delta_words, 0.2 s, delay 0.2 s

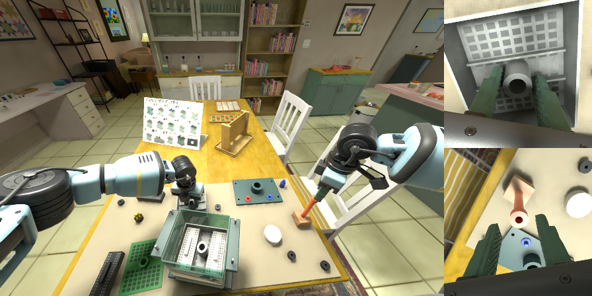R 321 415 288, 0 100 0, -64 0 -77, 40. L -127 569 342, 0 100 0, 98 0 -21, 36. Base. Camera 618, 0 62 78, 100 0 0

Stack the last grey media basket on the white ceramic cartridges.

R right 0 L up 6 close 36 B500500500
